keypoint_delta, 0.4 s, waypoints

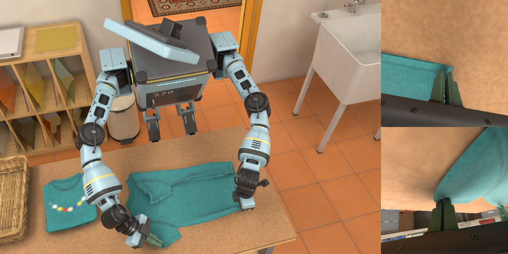R -120 1231 515, 71 69 -17, 23 0 97, 2. L 207 1234 664, 0 100 0, 15 0 -99, 4. Base. Camera 2048, 0 75 67, 100 0 0

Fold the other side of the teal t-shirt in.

R500496500502499508498500500 L500499502499500503501500494 B500500500
